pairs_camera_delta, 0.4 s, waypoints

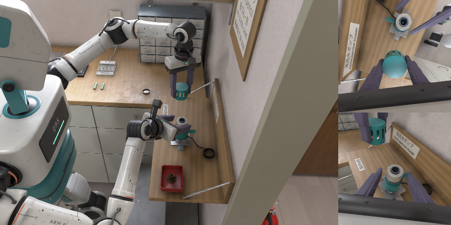R 41 40 1047, 51 -5 86, 78 45 -44, 68. L 47 -83 1094, -3 72 69, -91 27 -32, 57. Base. Camera 860, 3 -72 -69

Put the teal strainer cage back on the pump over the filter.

R: position x=-34 y=+19 z=-70 rotation rx=-0.1 ry=-0.3 rz=+0.3 | L: position x=+3 y=+56 z=-60 rotation rx=-0.1 ry=+3.8 rz=+3.5 grip=-10 | base forward=+0 left=+0 turn_left=+0.0
